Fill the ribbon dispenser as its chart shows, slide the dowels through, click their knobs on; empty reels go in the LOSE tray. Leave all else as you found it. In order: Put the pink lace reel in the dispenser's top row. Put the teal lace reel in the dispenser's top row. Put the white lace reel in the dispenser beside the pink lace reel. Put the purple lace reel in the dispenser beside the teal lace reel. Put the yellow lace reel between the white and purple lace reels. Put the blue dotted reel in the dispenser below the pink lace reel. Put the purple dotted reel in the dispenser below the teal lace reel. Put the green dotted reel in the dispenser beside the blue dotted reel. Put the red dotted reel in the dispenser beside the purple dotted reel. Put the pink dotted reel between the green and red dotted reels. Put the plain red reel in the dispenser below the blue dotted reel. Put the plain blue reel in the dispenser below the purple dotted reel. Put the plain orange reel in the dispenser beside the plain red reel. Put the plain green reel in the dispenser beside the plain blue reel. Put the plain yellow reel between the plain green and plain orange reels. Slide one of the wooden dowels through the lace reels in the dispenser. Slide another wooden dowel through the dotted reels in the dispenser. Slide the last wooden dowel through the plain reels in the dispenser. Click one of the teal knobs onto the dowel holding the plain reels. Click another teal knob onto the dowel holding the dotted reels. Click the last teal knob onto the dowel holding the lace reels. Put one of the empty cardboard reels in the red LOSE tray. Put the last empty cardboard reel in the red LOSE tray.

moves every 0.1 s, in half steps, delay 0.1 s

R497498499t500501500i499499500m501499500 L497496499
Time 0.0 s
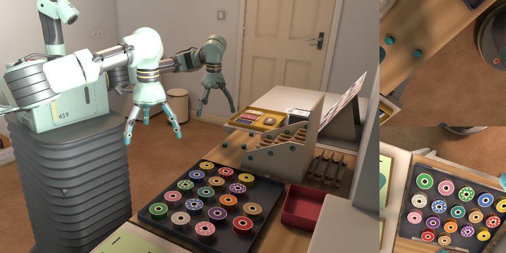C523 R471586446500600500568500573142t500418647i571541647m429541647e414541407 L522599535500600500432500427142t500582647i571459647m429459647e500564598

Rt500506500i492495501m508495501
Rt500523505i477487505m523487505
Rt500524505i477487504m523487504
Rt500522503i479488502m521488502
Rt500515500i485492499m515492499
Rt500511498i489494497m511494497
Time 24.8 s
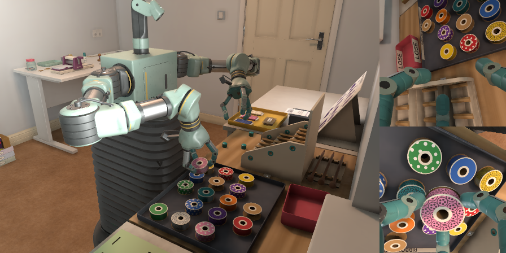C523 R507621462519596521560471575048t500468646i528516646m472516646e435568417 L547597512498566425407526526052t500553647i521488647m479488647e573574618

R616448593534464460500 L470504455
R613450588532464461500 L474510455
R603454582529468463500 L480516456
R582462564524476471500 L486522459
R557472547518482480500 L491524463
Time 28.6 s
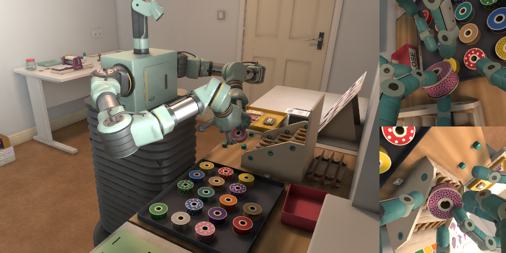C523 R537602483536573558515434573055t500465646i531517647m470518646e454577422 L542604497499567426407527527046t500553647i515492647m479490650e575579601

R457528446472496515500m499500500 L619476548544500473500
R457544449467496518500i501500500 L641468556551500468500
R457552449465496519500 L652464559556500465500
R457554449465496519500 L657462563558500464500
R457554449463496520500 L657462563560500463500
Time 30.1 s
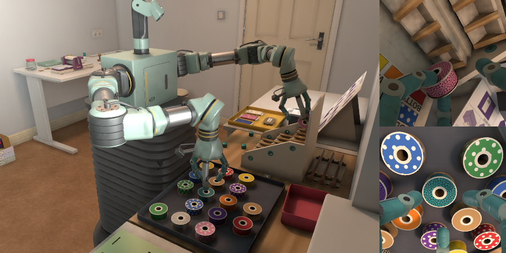C523 R513630452502600503520497598056t500464646i532518647m469518646e449569419 L607602521539592492424537554046t500553647i515492647m479490650e574554595

L500502500
R498498501498500501500
R498498501
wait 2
R498502501 L498500501500498500500
R498508501 L498504501500496500500
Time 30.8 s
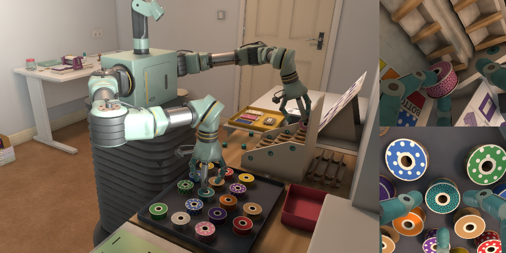C523 R513631451500600500520500598056t500464646i532518647m469518646e450569420 L608603521539592492424537554046t500553647i515492647m479490650e574555595

R498520501 L497512499498494501500
R499530503 L496518500497490499500
R499538503 L496524500496490500500
R499540503 L496524500496488500500
R498532501 L496520500496490500500
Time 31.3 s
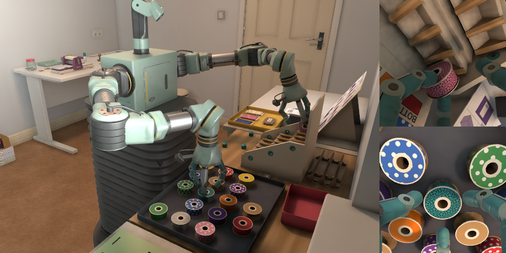C523 R513636451500600500520500598056t500464646i532518647m469518646e450572420 L608606520540592493422538550046t500553647i515492647m479490650e575556594

R498524501 L496514500
L497508499498496501500
L498502501
hold
hold
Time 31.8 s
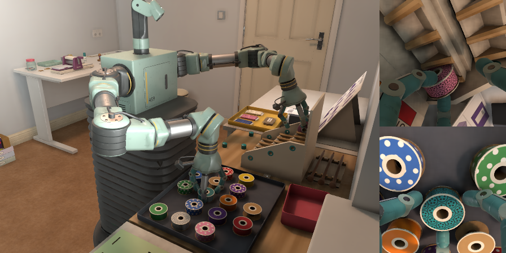C523 R513641451500600500520500598056t500464646i532518647m469518646e450576420 L607609520539592493419538545046t500553647i515492647m479490650e575558594

Li503498500m498496500
Lm499495500
Lm500494499
Li503498499m499496499
Li504498500m498499499
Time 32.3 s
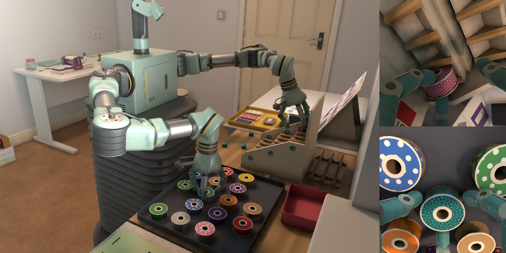C523 R513641451500600500520500598056t500464646i532518647m469518646e450576420 L607609520539592493419538545050t500553647i517491647m478485649e575558594

Lm499502499
Li502498500m501503499
Lm502503499
Lm502502499
hold
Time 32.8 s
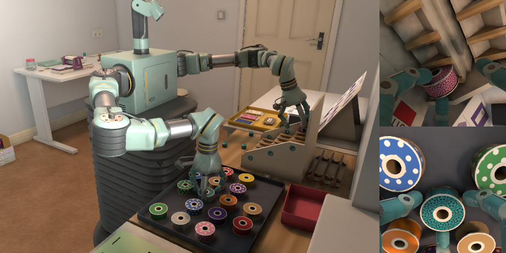C523 R513641451500600500520500598056t500464646i532518647m469518646e450576420 L607609520539592493419538545052t500553647i521488647m478486648e575558594

hold
Lm500501499
Rt500505500i495498500m504498500 L497492502
L494482501
R498496501t500505500i495498500m504498500 L487466501
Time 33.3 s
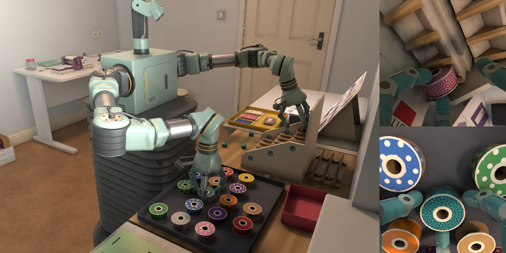C523 R513641451500600500520500598055t500465647i531517647m470518646e450576420 L607609520539592493419538545051t500553647i521488647m479488647e575558594

R498494501t500502499i497498499 L477448500497500502500
R499480503t500506498i492495497m508495497 L456438497490502506500
R500462504t500510497i487492495m513492495 L428442490480502513500e498480523
R507440512505500497500t500511497i486491495m514492495 L400458482468504517500
R519422526514502492500i486492495 L374476475458504524500
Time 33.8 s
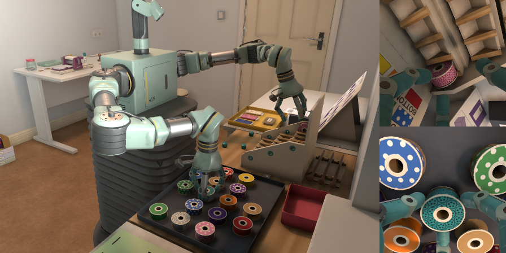C523 R513639451500600500520500598049t500467646i528516646m472516646e450574420 L602600519537592489418538544051t500553647i521488647m479488646e574553596

R533416546524504485500 L358492468451506528500
R547418565537504480500 L349500464446506531500
R559426581544504475500 L343502463446506534500
R567430590550506471500 L342502461444506535500
R571434595552506470500 L343504463445508532500
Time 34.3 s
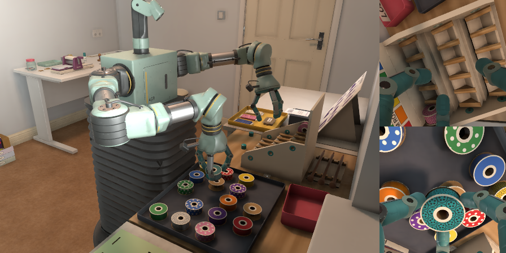C523 R520624461510598517521481596049t500468646i528516646m472516646e451569420 L574598512520589458413536535052t500553647i521488647m479488646e575558605

R572436597554506469500 L346506461446508531500
R571436595552506470500 L364508462451508528500e500584493
R565440589550506471500 L389512461461506524500e500588477
R556450576544506475500 L422518461473504517500e499576472
R543462558533504482500 L452524461483502511500e498558466
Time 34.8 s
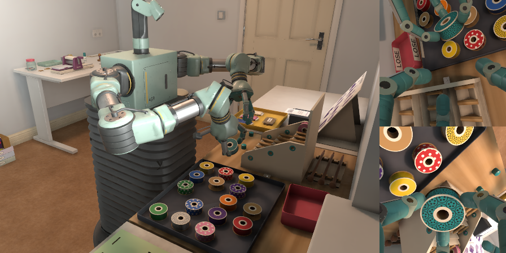C523 R533612478527585546518449584049t500468646i528516646m472516646e455576422 L548599504503573431408529528052t500553647i521488647m479488646e575572606

R528472537522504486500 L476522468e497538469
L488518477
R504492510 L495512484
hold
hold
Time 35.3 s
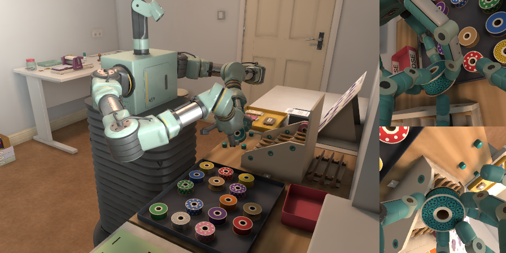C523 R541606488537571560514432572049t500468646i528516646m472516646e458581423 L540604496497566424407526526052t500553647i521488647m479488646e575580600

hold
hold
Li497502501m503502501
hold
hold
Li496502500m504502500
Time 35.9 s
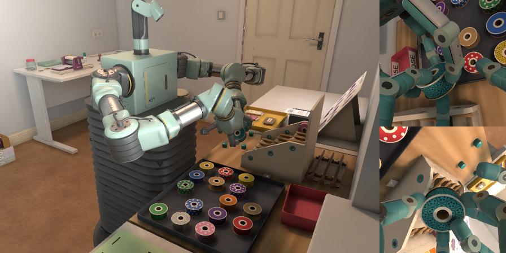C523 R541606488537571560514432572049t500468646i528516646m472516646e458581423 L540604496497565424407526526049t500553647i519489648m480489647e575580600

Li496502500
Li495502499m504501500
Li494503499m505501500
Li493503497m506501499
Li492503497m508501497
Li492502497m509501497
hold
Ri486493495m512491495
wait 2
Rt500506498i493497498m506496498
Rt500501500i500500501m500501500
Rt500499500i501501500m499501500
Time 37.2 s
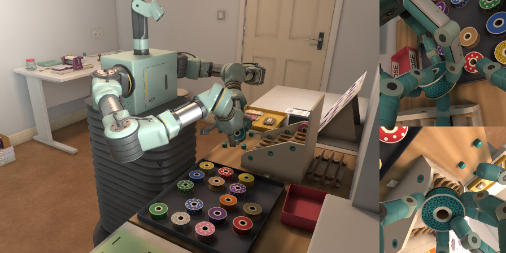C523 R541606488537571560514432572049t500467646i528516646m472516646e458581423 L540604496498565424407526526046t500553647i518491648m482490648e575580600

Rt500497500i502501500m498501500
Rm498501500
hold
R497494499
R493486493
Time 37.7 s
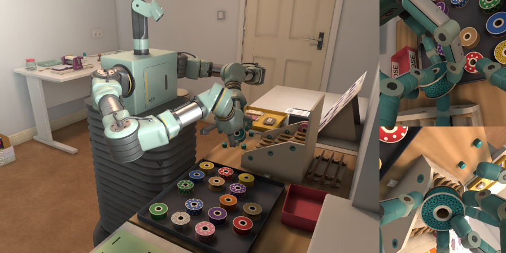C523 R541606488537571560514432572055t500464647i531517647m470518646e458581423 L540604496497566425407526526046t500553647i518491648m482490648e575580600

R485478479498500501500i500501500 L502498503
R471468461497500502500 L508498505502500499500
R456472440491500505500 L525496503509500495500
R441488419485500509500m499500500 L549490500517500489500
R429512400476500515500 L578482494527500483500
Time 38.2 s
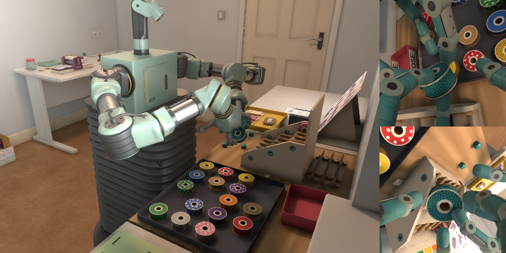C523 R538602483537572559515433573056t500464647i531518647m469518646e454578421 L541604496498566425407527526046t500553647i518491648m482490648e575579600

R419536388468500520500i501500500 L605470487536500478500
R414552379463500523500 L624460484543500474500
R410560377459500525500 L633456483548500471500
R409564375459500525500 L632456482548500471500
R407564376460500527500 L629460481545500470500
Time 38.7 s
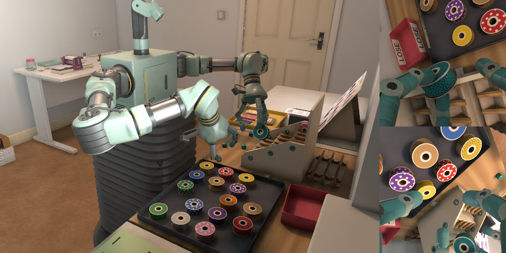C523 R522609460527587542522452585056t500464647i532518647m469518646e440573417 L562600494509582443412533534046t500553647i518491648m482490648e575564594

R409566375460500527500 L616472482540500473500
R409564375460500527500 L597492485531500478500
R412564380459500525500 L570512487522500486500
R416560387461500524500 L546532490
R428550406468498520500 L528536492
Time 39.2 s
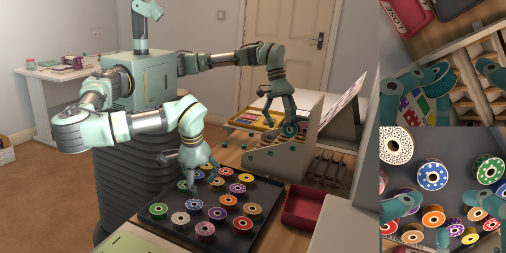C523 R504623434511598517528481594057t500464647i532518647m469518646e428572416 L584597491522591466417536543046t500553647i518491648m482490648e573554581

R444538429474500516500 L516534495
R464522454483500511500 L509522499
R481510477 L504510500499500498500
R492502491
hold
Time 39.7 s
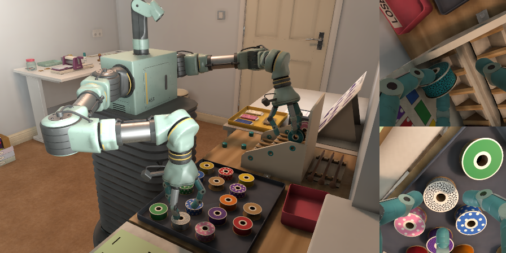C523 R493631420501600501529499596057t500464647i532518647m469518646e422573416 L588603490524592468418536544046t500553647i518491648m482490648e573557579

L499498503
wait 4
R500496504 L499496506
hold
R500496504
R500496504
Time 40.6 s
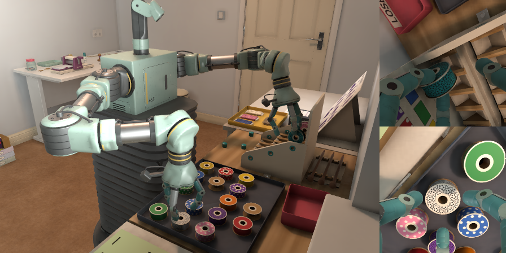C523 R493631419500600500529500596057t500464647i532518647m469518646e422573416 L588603490524592468418537544046t500553647i518491648m482490648e573558579

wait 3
R499502503 L499500503
R499508503 L499504503
R499520503 L499512503
R501528502 L499518503
R501536502 L499522503
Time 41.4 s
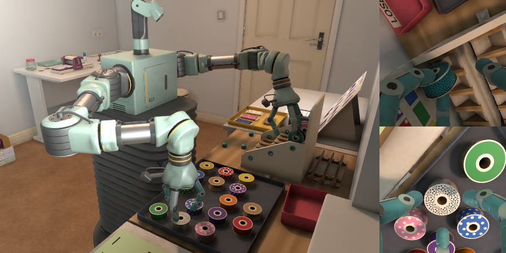C523 R493632420500600500529500596057t500464647i532518647m469518646e423574416 L588603490524592468418537544046t500553647i518491648m482490648e573558579

R501538502 L499524503
R499532503 L499520503
R499522503 L499514503
L499506503
R499504503
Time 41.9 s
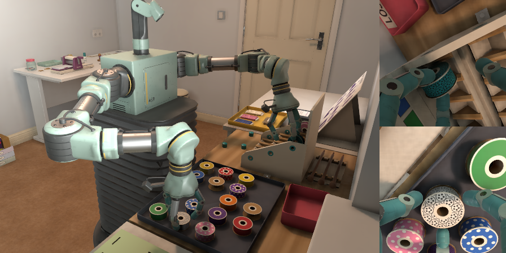C523 R493640419500600500529500596057t500464647i532518647m469518646e423578416 L589608490524592468418537544046t500553647i518491648m482490648e573561579

hold
L499498503
hold
hold
Li503498500m497498500
Li504498500m496498500
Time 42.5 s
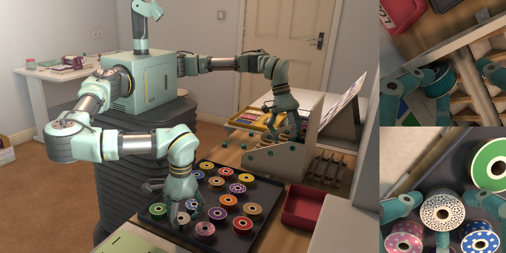C523 R493641419500600500529500596057t500464647i532518647m469518646e423578416 L589609490524592468418537544046t500553647i518491648m482490648e573561579

hold
hold
Li500499499m500500499
Lm500500499
hold
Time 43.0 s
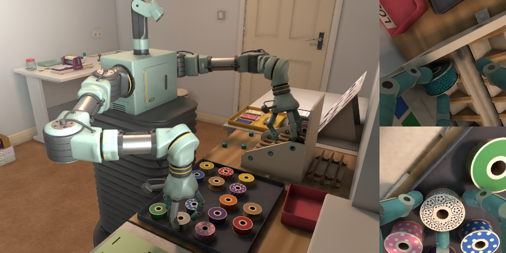C523 R493641419500600500529500596057t500464647i532518647m469518646e423578416 L589609490524592468418537544051t500553647i521489648m479488648e573561579

Li500499499m500499499
hold
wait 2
Rt500504500i496498500m503498501 L499488506
R499496503t500505500i495498500m504498500 L495476508
R499494503t500505500i495498500m504498500 L490454514
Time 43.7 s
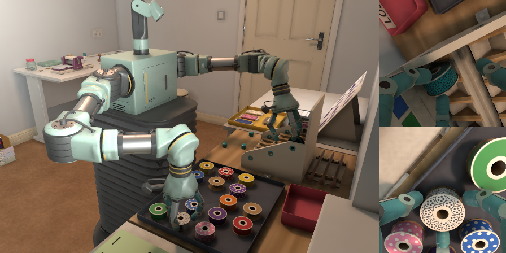C523 R493641419500600500529500596055t500465647i531517647m469518646e423578416 L589609490524592468418537544051t500553647i521488647m479488647e573561579

R499488503t500501500i498499500m502499500 L482440516497500502500
R500470504t500505498i493496497m507496498 L468440520493500504500
R504450510502500499500t500509497i488492495m512493496 L455450523488500507500
R516432526507500496500t500511496i485491494m515491494 L439468523481500512500e507502538
R531424547512500493500i486492495m515492495 L430482524476500515500e510520546
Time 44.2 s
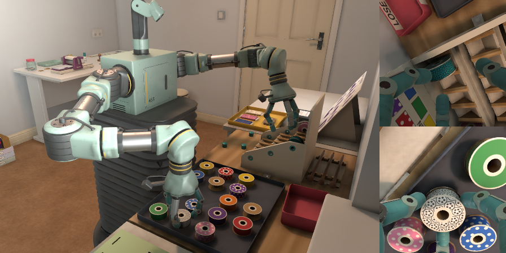C523 R494638420500600500529500596049t500468646i528516646m471516647e423576416 L584599492523591465418537543051t500553647i521488647m479488647e573556583

R551428574520500487500 L423494524474500516500
R565438598527500483500 L420500523473500517500
R578446614532500480500 L418504523474500519500
R584450624536500478500 L418502523474500519500
R586452628536500478500 L416504524474500519500
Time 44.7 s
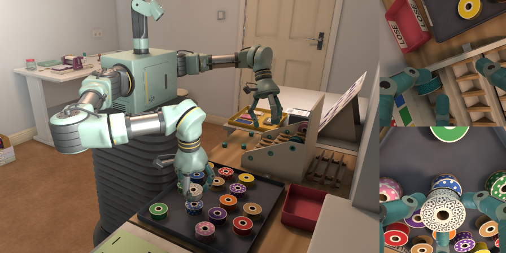C523 R504625434509599514528484595049t500468646i528516646m472516646e429572416 L570597496514586450414535536051t500553647i521488647m479488647e575560593

R587452630537500477500 L418502523473500517500
R587452630537500477500 L418504523473500517500
R587452630537500477500 L417502521473502517500
R587454630537500477500 L418504520473502517500
R584456629537500477500 L423506517474500516500
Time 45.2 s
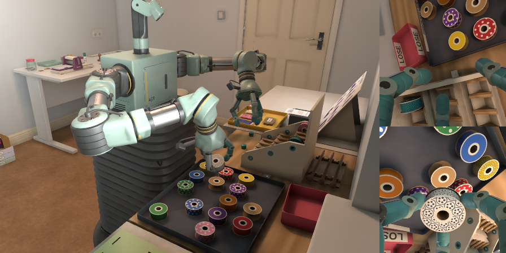C523 R522616460523590538524457587049t500468646i528516646m472516646e442574418 L553598499504576435410531530051t500553647i521488647m479488647e575567602

R580458622536500478500 L434510508478500514500
R574460612531500478500 L448514497483500511500
R559468588524500483500 L466520483
R542476564518500487500i487491495 L480524475
R523484537512500493500 L490522476
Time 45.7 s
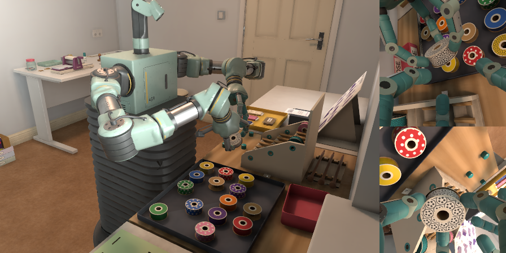C523 R537608482534576555517437576049t500468646i528516646m472516646e455580422 L541600500498567425407527526051t500553647i521488647m479488647e575575604

L495514480
hold
L497502495
L497500499
hold
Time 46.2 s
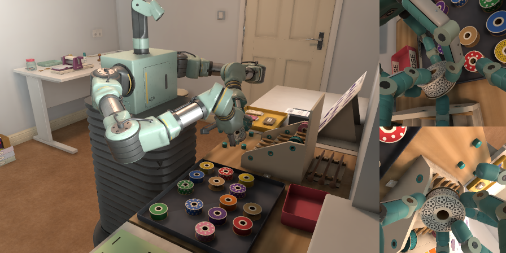C523 R541606489537571560514432572049t500468646i528516646m472516646e458582424 L540604496498566425407527526051t500553647i521488647m479488647e575578600

hold
hold
hold
hold
R497498499 L497496499
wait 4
R498498501 Li497502501m503502501
L497498502
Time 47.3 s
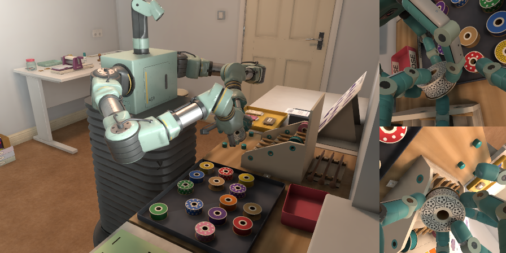C523 R541606488537571560514432572049t500468646i528516646m472516646e458582423 L540604496498566425407527526051t500553647i521488647m479488647e575578600

hold
Li496502500m504503500
Lm505503499
L498498501i495502499
Ri486493495m512492495 Li494503498
